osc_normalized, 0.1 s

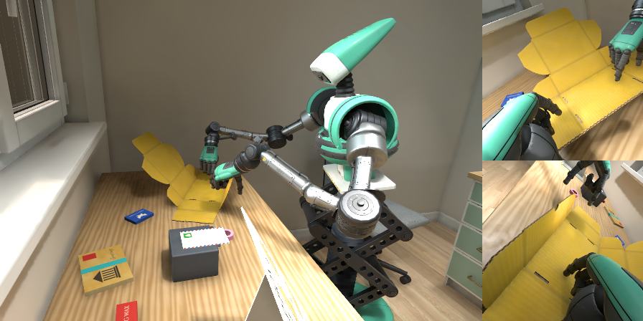R 556 -121 16, 0 0 -100, -1 100 0, 57, tips 15 -2 124, 15 95 126, 6 44 74, -10 40 66, -22 39 59. L 473 146 80, -1 -34 -94, -97 22 -7, 57, tips 15 2 125, 15 -96 126, 6 -44 74, -9 -41 66, -21 -39 59. Base. Camera 408 1104 495, 2 -95 -31, -100 -3 5

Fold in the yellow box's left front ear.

[0.000, 0.000, 0.000, 0.000, 0.000, 0.000, -0.22, 0.000, 0.000, 0.000, 0.000, 0.006, 0.002, 0.000, 0.000, 0.000, 0.000, 0.000, 0.000, 0.000, 0.000, 0.000, 0.000, 0.000, 0.000, -0.008, 0.003, -0.003, -0.18, 0.000, 0.000, 0.000, 0.000, 0.000, 0.000, 0.000, 0.000, 0.000, 0.000, 0.000, 0.000, 0.000, 0.000, 0.000, 0.000, 0.000, 0.000]
